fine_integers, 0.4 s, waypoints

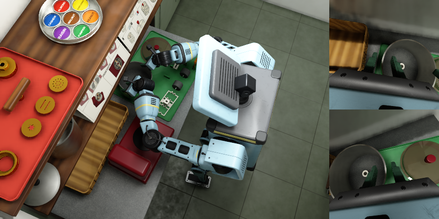R 565 -256 142, 63 -12 -77, -18 -98 0, 40. L 606 -59 157, 65 -10 -76, -16 -99 -1, 39. Base. Camera 180 642 1797, 10 -36 -93, -95 -33 3
56452,-25604,14188,28844,-2528,10428,3973,60589,-5876,15665,28873,-2381,10772,3910,0,0,0

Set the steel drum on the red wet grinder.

58716,-26116,8695,28820,-2392,10459,3000,62108,-6302,8573,28890,-2387,10747,3000,3,0,0
